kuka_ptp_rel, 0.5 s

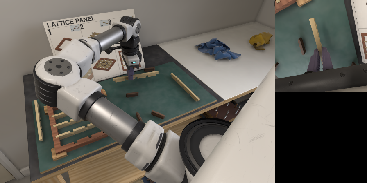R joints -22 108 91 98 73 86 -135, 697 -245 77, 1 0 -100, 87 -50 1, 8. Torso joints 582. Camera 233 204 567, 51 -55 -67, -72 -69 2

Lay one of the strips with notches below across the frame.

PTP_REL {A1 -11.48, A2 -1.79, A3 -3.26, A4 4.67, A5 0.95, A6 1.91, A7 26.87}
GRIP(0.2)
